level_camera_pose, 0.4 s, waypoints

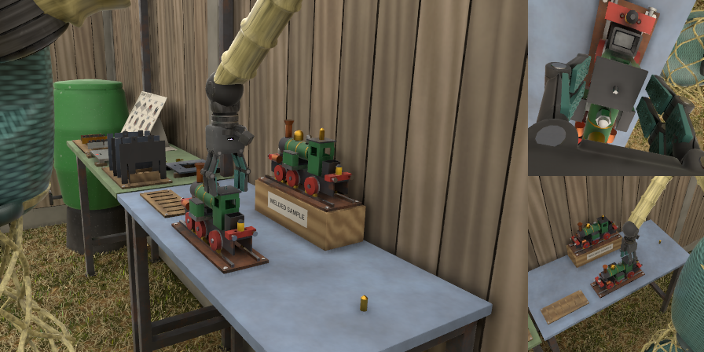R -87 311 1074, 1 100 -2, -86 0 -51, 68. Base. Camera 484, 0 26 97, 100 -2 0
R478578518501600498414500449068 B500500500

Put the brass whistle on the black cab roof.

R480570517501600498414500449068
